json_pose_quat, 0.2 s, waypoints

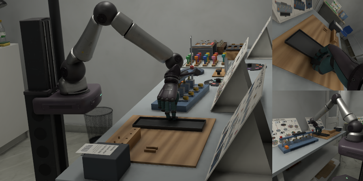R 532 -186 29, 0 -4 -100, -16 -99 4, 17, tips 15 26 124, 25 58 126, 5 59 125, -10 40 62, -21 39 56. Base. Camera 717 -1793 568, -19 95 -25, 98 18 -6
{"arm": {"position": [0.532, -0.186, 0.029], "rotation": [0.018, 0.997, -0.079, 0.000], "gripper": 0.017, "thumb": [0.015, 0.026, 0.124], "index": [0.025, 0.058, 0.126], "middle": [0.005, 0.059, 0.125], "ring": [-0.010, 0.040, 0.062], "little": [-0.021, 0.039, 0.056]}, "base": [0.000, 0.000, 0.000]}

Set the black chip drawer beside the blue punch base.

{"arm": {"position": [0.532, -0.186, 0.072], "rotation": [0.016, 0.997, -0.079, 0.000], "gripper": 0.002, "thumb": [0.018, 0.058, 0.112], "index": [0.020, 0.041, 0.119], "middle": [0.005, 0.047, 0.118], "ring": [-0.010, 0.040, 0.059], "little": [-0.020, 0.040, 0.055]}}
